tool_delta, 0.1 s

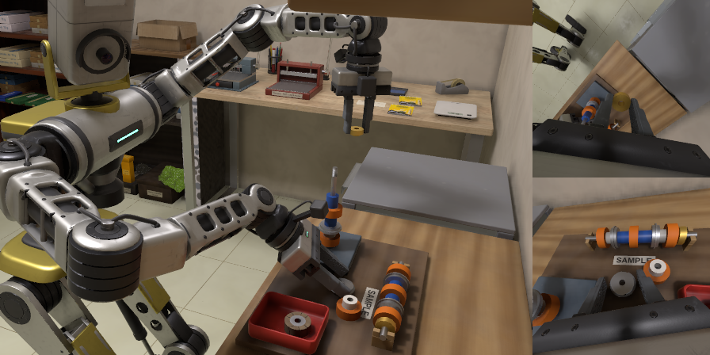R 144 518 712, 76 65 -8, -10 0 -99, 53. L 196 319 971, 0 100 0, 99 0 14, 29. Base. Camera 554, 1 41 91, 100 -2 0

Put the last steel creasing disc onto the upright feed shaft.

R497500504500500500500 L500500500500500500471 B500500500
